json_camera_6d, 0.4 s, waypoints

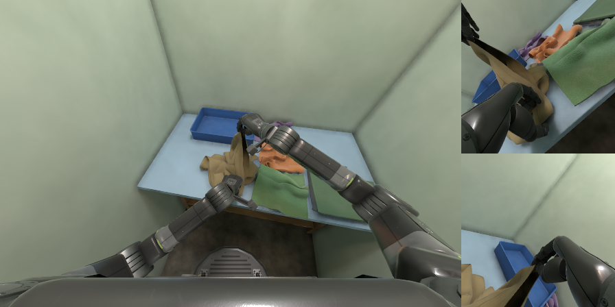R 43 -98 652, -32 15 93, -45 -89 -1, 0, tips 11 50 120, 21 51 124, 4 57 127, -12 50 122, -28 51 109. L 24 169 682, 3 57 82, -35 78 -53, 45, tips 15 -17 124, 21 -77 125, 4 -77 125, -13 -77 122, -28 -79 110. Base. Head 0 50. Camera 666, 0 -64 -77
{"right": {"position": [0.043, -0.098, 0.652], "rotation": [-0.835, 0.420, -0.357, -0.446, -0.895, -0.008], "gripper": 0.000, "thumb": [0.011, 0.050, 0.120], "index": [0.021, 0.051, 0.124], "middle": [0.004, 0.057, 0.127], "ring": [-0.012, 0.050, 0.122], "little": [-0.028, 0.051, 0.109]}, "left": {"position": [0.024, 0.169, 0.682], "rotation": [0.938, 0.264, -0.224, -0.345, 0.775, -0.529], "gripper": 0.045, "thumb": [0.015, -0.017, 0.124], "index": [0.021, -0.077, 0.125], "middle": [0.004, -0.077, 0.125], "ring": [-0.013, -0.077, 0.122], "little": [-0.028, -0.079, 0.110]}, "base": [0.000, 0.000, 0.000], "head": [0.002, 0.873]}

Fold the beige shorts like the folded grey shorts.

{"right": {"position": [0.043, -0.098, 0.652], "rotation": [-0.834, 0.420, -0.357, -0.447, -0.895, -0.008], "gripper": 0.000, "thumb": [0.019, 0.071, 0.109], "index": [0.019, 0.037, 0.117], "middle": [0.005, 0.046, 0.120], "ring": [-0.012, 0.050, 0.122], "little": [-0.028, 0.051, 0.109]}, "left": {"position": [0.024, 0.176, 0.690], "rotation": [0.938, 0.265, -0.224, -0.345, 0.775, -0.529], "gripper": 0.045, "thumb": [0.015, -0.017, 0.124], "index": [0.021, -0.077, 0.125], "middle": [0.004, -0.077, 0.125], "ring": [-0.013, -0.078, 0.122], "little": [-0.028, -0.079, 0.109]}, "base": [0.000, 0.000, 0.000], "head": [0.004, 0.873]}
